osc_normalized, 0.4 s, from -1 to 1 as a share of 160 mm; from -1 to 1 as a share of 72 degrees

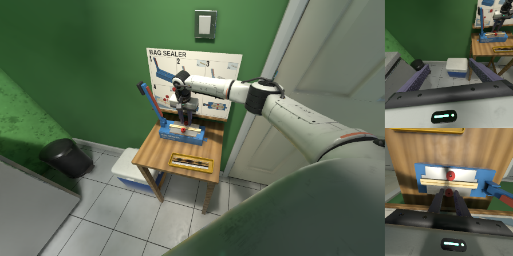R 623 -248 92, 10 -8 -99, 70 71 1, 34. L 383 427 340, 76 -37 -54, -46 -89 -4, 128. Base. Head -28 46. Camera 142 -37 581, 62 -32 -72, -46 -89 0

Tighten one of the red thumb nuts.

[0.000, 0.002, 0.000, -0.021, 0.017, 0.187, 1.00, 0.000, 0.000, 0.000, 0.000, 0.000, 0.000, -1.00, 0.000, 0.000, 0.000, 0.000, 0.000]
